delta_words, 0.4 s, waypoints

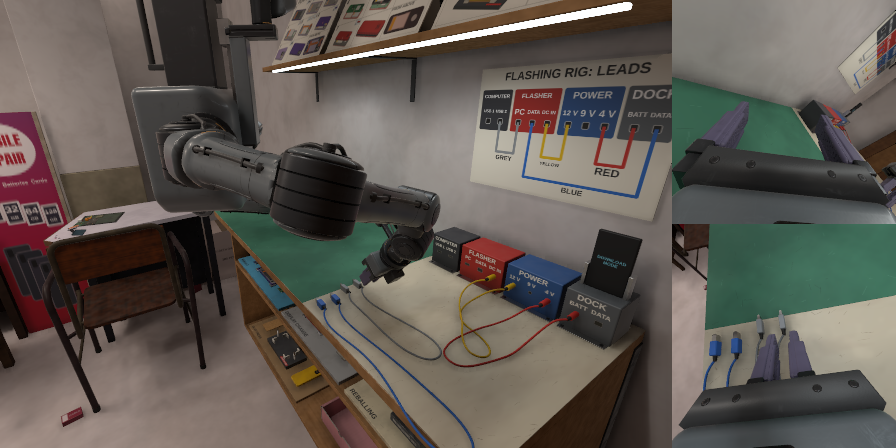R 71 426 737, -35 74 57, 85 -1 53, 17. L 68 374 1147, 99 7 -11, -6 -47 -88, 94. Base. Camera 478, -1 36 93, 100 3 0

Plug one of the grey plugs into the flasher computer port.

R left 16 down 4 away 10 cw 1 L right 0 tipaway 0 B500500500
